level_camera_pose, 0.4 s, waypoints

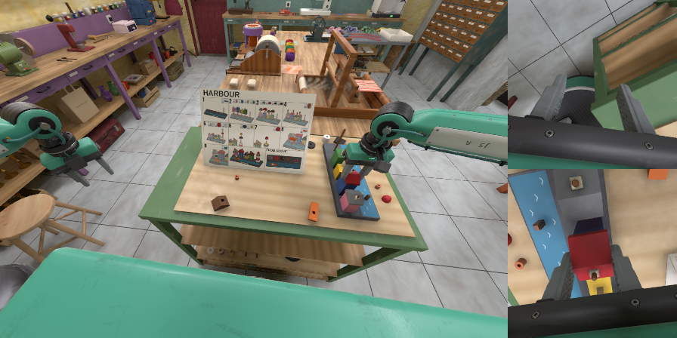R 324 439 344, 0 100 0, -99 0 11, 41. L -503 432 335, 0 100 1, 73 0 68, 59. Base. Camera 555, 0 76 65, 100 0 0
R581610336500600500401500511041 L374608334500600501573500568059 B500500500

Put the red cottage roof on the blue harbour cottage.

R581610336500600500401500511052
